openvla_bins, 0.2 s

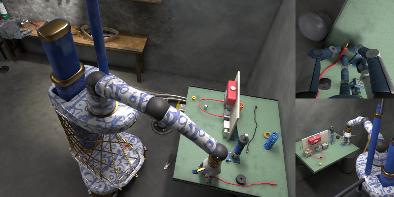R 299 382 1301, -1 62 79, 17 -77 61, 22, tips 0 -19 147, 16 9 147, -17 10 147. Base. Camera 1923, 0 -64 -77

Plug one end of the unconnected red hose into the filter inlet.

128 128 128 128 128 128 21 128 132 128 126 127 128 130 126 128 128 128 128
